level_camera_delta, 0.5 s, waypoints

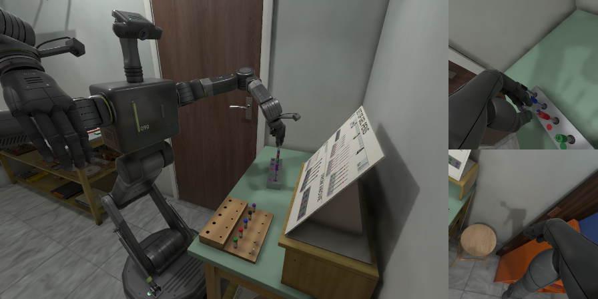R -278 152 341, 0 100 0, 80 0 -61, 96, tips 15 -12 123, 21 106 124, 4 106 125, -13 107 122, -28 104 102. L 257 406 937, 1 100 2, -50 3 -87, 3, tips 15 -37 124, 24 -56 126, 7 -55 125, -10 -41 61, -21 -40 56. Base. Camera 589, -1 42 91, 100 2 0

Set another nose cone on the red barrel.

R500500499 L500508499500500500497t501495498i499503499m500501499r500500500l500500500 B500500500
